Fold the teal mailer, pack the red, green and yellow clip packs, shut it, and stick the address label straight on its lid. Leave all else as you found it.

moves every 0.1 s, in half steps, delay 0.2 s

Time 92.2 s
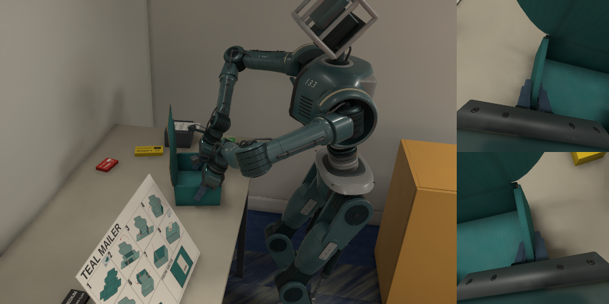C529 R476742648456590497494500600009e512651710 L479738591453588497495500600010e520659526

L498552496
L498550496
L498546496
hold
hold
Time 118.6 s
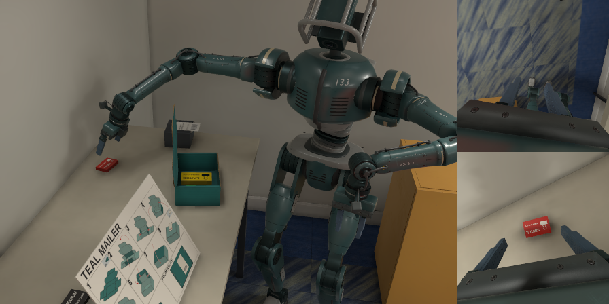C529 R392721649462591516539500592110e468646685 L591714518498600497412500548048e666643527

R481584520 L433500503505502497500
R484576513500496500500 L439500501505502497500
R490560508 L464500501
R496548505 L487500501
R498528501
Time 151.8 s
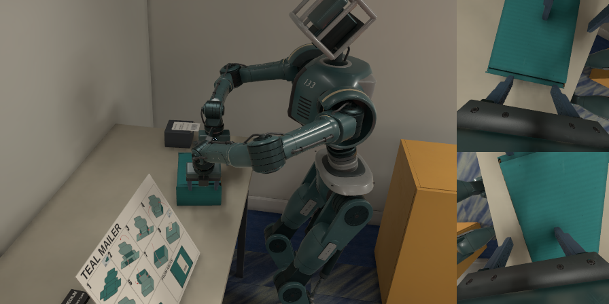C529 R495724625504600500400504496085e509665698 L485726590498590544600500505076e527646510

R500512500
R500512500
hold
hold
R500484504500500502500 L500504496
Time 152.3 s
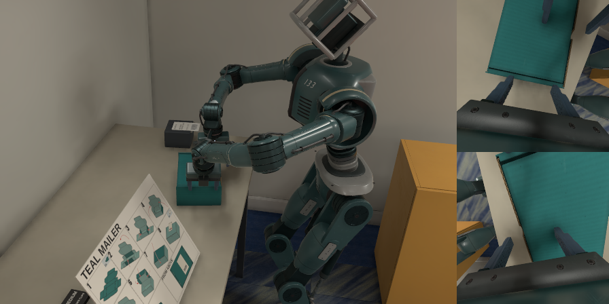C529 R495725625505600500400505496084e509665698 L485726590498590544600500505076e527646511

R499460510499500510489 L498488494494498500491
R498444522499500520500e502462532 L499474488496484498500e503470492
R504446532500500526475 L499464482498470496481
R503452542500500530500 L502468474499456492500
R501462542500500528500 L504476468499448490484
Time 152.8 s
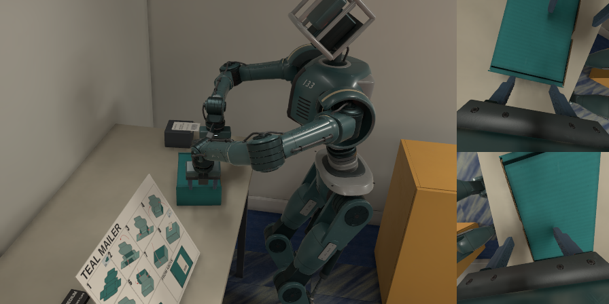C529 R495719627498600500400498496076e509662701 L485724589497590542600499509067e527643510

R502478528499500518500 L504478466499446490500
L504476466499446490483
R500500500 L504478468499446488500e521468483
L502480470501450490500e519470487
L501488480500468494500
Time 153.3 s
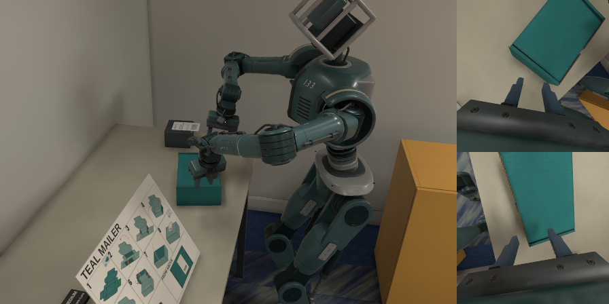C529 R496710635479598499402479496059e513656710 L485716581486592537586492551034e533636504

hold
L500502500500498498500
hold
L500500500
hold
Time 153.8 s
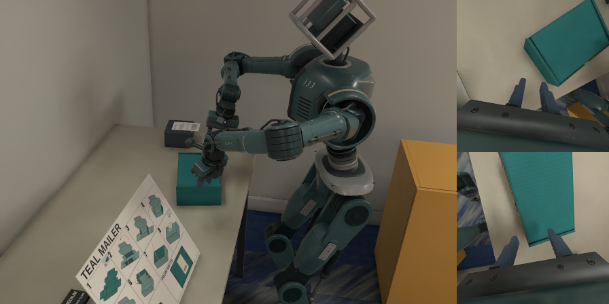C529 R496710635479598499402479496059e513656710 L486714576482592534571488570030e536632502

hold
R502500500 L502500500
R504498502 L504498500
L504498500
hold
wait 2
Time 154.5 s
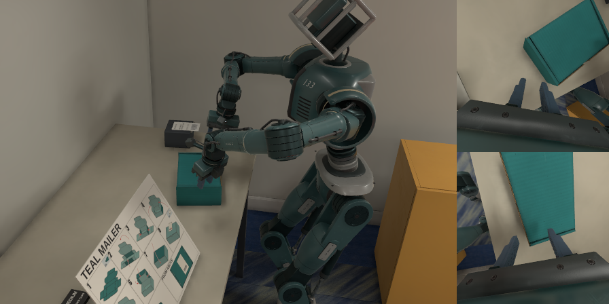C529 R496710635479598499402479496059e513656710 L486713576482592534571488570030e536632502

B499498500
B497491500
B493483500
B490475500
B488472500
B489472500
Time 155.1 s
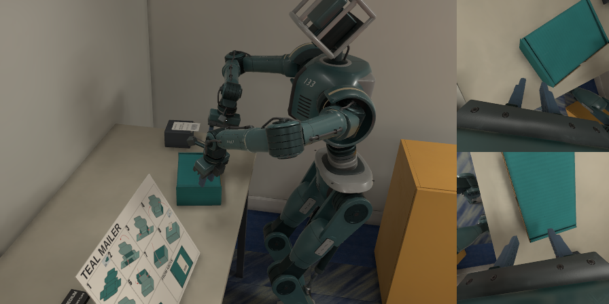C529 R498710640479598499402479496059e514656714 L488713581482592534571488570030e537632505

B490476500
L500500498 B493483500
B497492500
hold
L498502498500500500500
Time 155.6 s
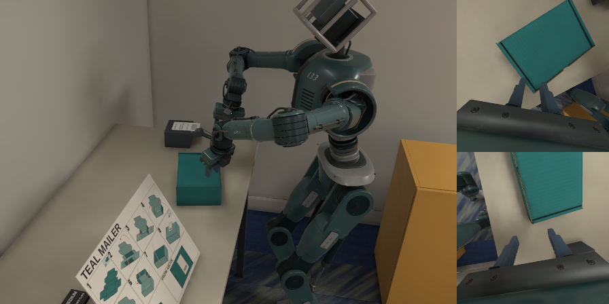C529 R502710653479598499402479496059e518656727 L492713594482592534571488570030e542632519

hold
hold
R500500500
hold
hold
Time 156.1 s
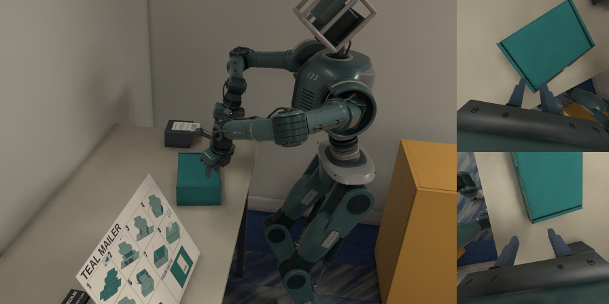C529 R502710652479598499402479496059e518656727 L492713593482592534571488570030e542632519

hold
R486500531500502506496
R472502562501506512490
R460502587501508514500
R457504593501510516494
R461504598501510520500
R467506600500508524500
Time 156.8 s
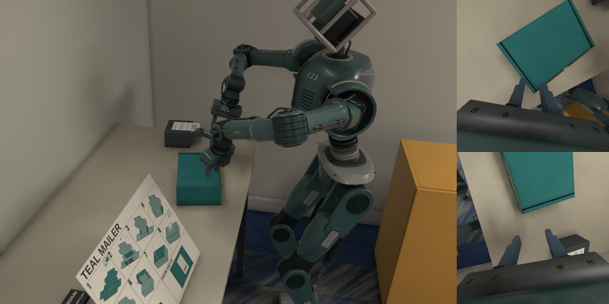C529 R497710663473596500404473500049e524655736 L492713593482592534571488570030e542632519

R475508597502506534500
R484510591503502546500
R490510588504500554500
R496510586504500554500
R498510582504500552500
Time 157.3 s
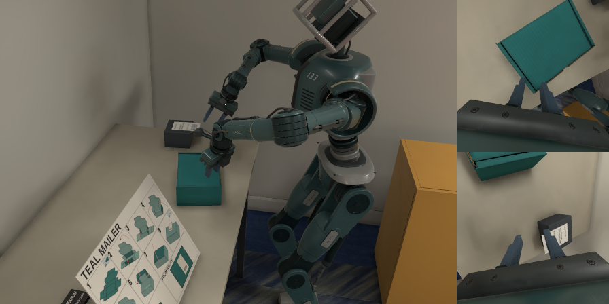C529 R489712687448585503415448505044e544655755 L492713593482592534571488570030e542632519

R499508570503500544500
R499504544502500528500
hold
R498498502
hold
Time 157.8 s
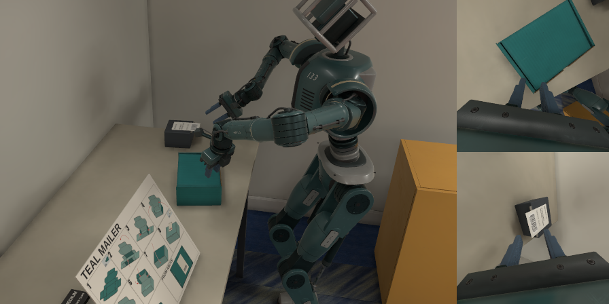C529 R488714706419558505442419504044e565653764 L492713593482592534571488570030e542632519

R496504500502500502500
R478524502503500514500
R460546501502500526500
R454550501500498524500e459536479
R456538501501498518496
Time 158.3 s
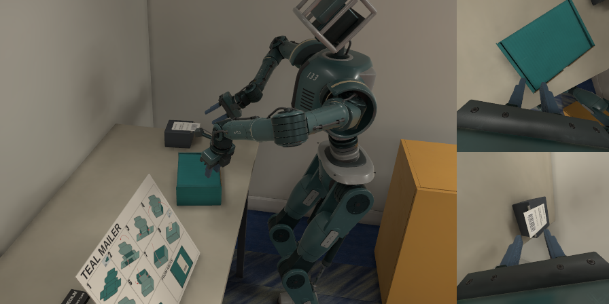C529 R486716706416554505446416503044e564655764 L492713593482592534571488570030e542632519

R462520501
R472514502500500502483
R480504501
R490500501500500500482
hold
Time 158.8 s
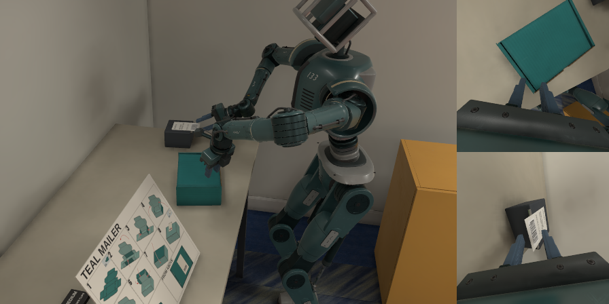C529 R476725706410542505458409502031e556662760 L492713593482592534571488570030e542631519

R500498502500500500482
R500498500
R500496500
hold
R502502498
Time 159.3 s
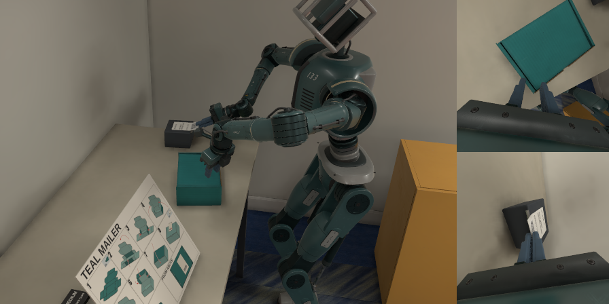C529 R474724707409542505458409503001e556662760 L492713593482592534571488570030e542631519

R500486500
R494464500
R488442499
R484432499
R477424490
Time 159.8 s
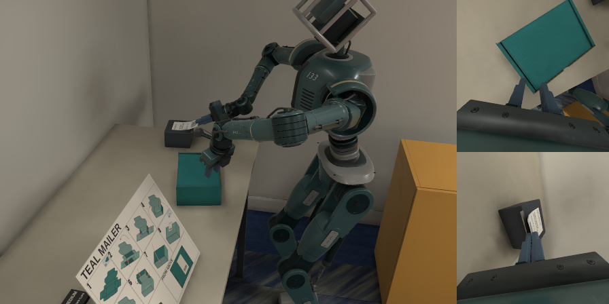C529 R474720707409542505458409503000e556660760 L492713593482593534571488570030e542632519

R474422474
R484446443500496500500
R500476412500494500500e440516468 L498500498500496500493
R507496394500492500500e425524455 L486500493504480496500
R509498392500492500500 L473500488511462493490
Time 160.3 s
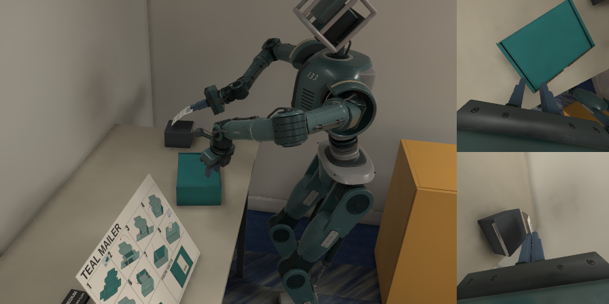C529 R469703701409542504458409502000e555656760 L492713593482592534571488570030e542631519

R511500395500494500500 L465500486513452491500
R513498393500494500500 L465500486513450491485
R515500395500494500500 L465500486513452491500
R519502395500494500500e435530421 L465502486513452491500e498500502
R525504395e438532412 L465502486513450491500e494496504
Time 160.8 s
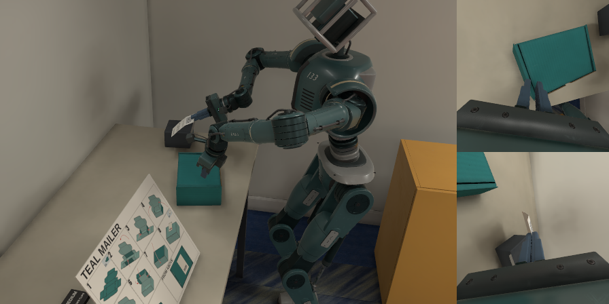C529 R472702673409542498458409499000e536664747 L485713591477591534544479587007e542633519

R529502398e446534404 L467500486513454493500e496496506
R533504398e455536399 L479498490508470497500e498500502
R535504398e463534395
R537506400e471532394
R537506402e479528394
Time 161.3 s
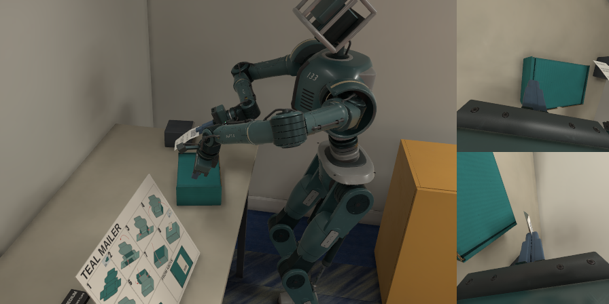C529 R478702647410542496458409498000e521673723 L477713587469589533506468594000e541632519

R532504410
R527502428 L500500500
R517502457
R507502484
hold
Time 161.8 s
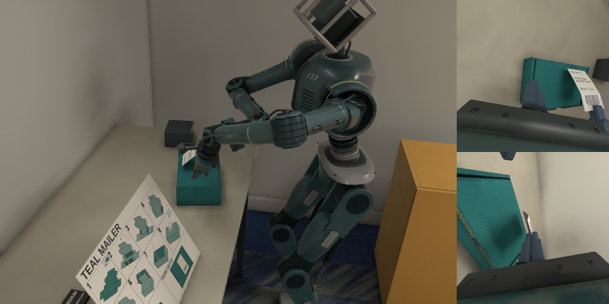C529 R487703623410542496458409498000e516680698 L477713587469589533506467594000e541633519

hold
R498518500500498500500
R500536500
R502542500500498500500
R506536500 L498500506498500500500
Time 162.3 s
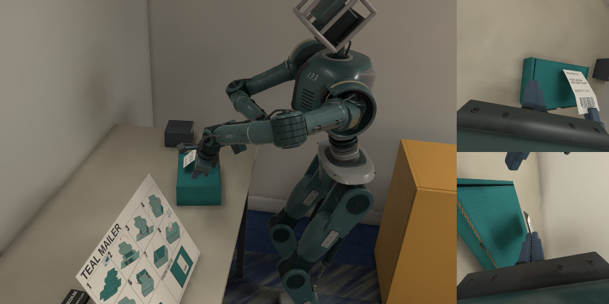C529 R488705621410542496458409498000e517681696 L477713587469589533506467594000e541633519

R512532501 L490506531492498497500
R514532501 L480510563484496495500
R514536501 L474516588478494492500e421484605
R512534501 L469516598476492492500e421486625
R512534501 L467516600474492492500e431496634
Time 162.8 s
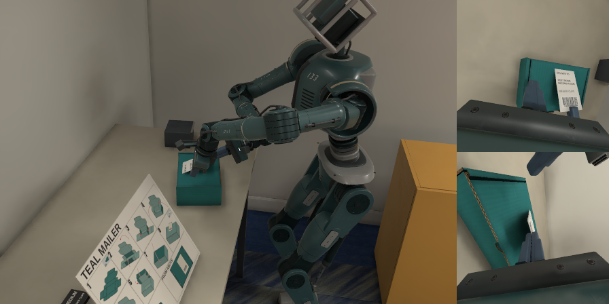C529 R490715621410543495458409498000e519685696 L475715593470592527504473596000e535632526

R508530501 L469518596476492492500e445510631
R504518500 L481526577484496495500e463520604
L490536551492498497500
L496536524
R502500500500500500510 L497532510
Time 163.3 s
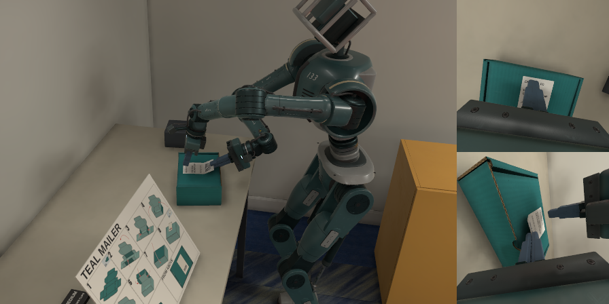C529 R492722621410543495458409498000e521689696 L468720618476597507497492600000e519632558

R510496501 L498520502500500502500
R520492501
R534490506500498496500e498498500
R535488516499496490516
R521482546494490470500
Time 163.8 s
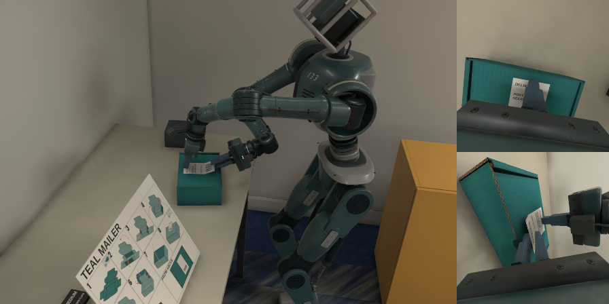C529 R494721622410542495458409498010e522689696 L467725621476597505496494600000e517636563

R505476575492486447517
R482478583495488433500
R465486574499492428516e505430607
R449496565501498424500e499430572
R442504556503502424512
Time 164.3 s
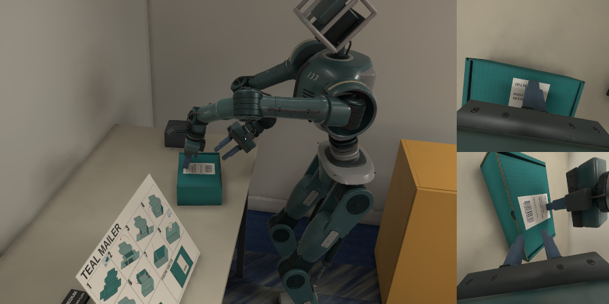C529 R498717635429569486431428496036e522682716 L467725621475597505496494600000e517636563

R443514542507504428500
R452522525509504434500
R467532512510502449500
R478538504509500463500
R490540501505500480500
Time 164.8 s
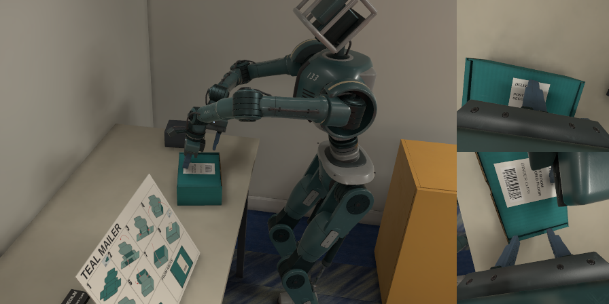C529 R484719647483598491402483494056e519670723 L467725621475597505496494600000e517636563

R496536502
R498524502
hold
R500522502
hold
